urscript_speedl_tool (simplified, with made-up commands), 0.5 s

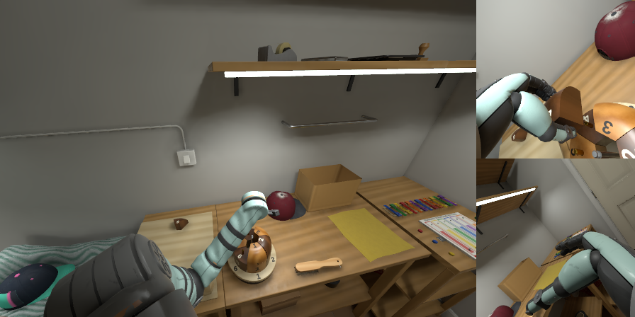R 420 464 -69, -25 2 97, 97 -6 25, 81, tips 13 -10 103, 18 89 104, 3 90 105. L 36 538 460, 0 100 2, 22 2 -98, 48, tips 12 -9 104, 18 -69 105, 3 -69 105. Base. Head 46 28. Camera 1540, -1 48 88, 100 1 0

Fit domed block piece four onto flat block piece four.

right: speedl(in_tool([0.000, 0.000, 0.000, 0.00, 0.00, 0.00]), a=5)
right: rq_move(0)
right: set_thumb([0.000, 0.000, 0.000])
right: set_index([0.000, 0.000, 0.000])
right: set_middle([0.000, 0.000, 0.000])
left: speedl(in_tool([0.001, 0.008, 0.081, 0.02, -0.02, 0.04]), a=5)
left: rq_move(151)
left: set_thumb([0.000, 0.000, 0.000])
left: set_index([0.000, 0.000, 0.000])
left: set_middle([0.000, 0.000, 0.000])
set_base([0.000, 0.000, 0.000])
set_head([0.00, 0.00])
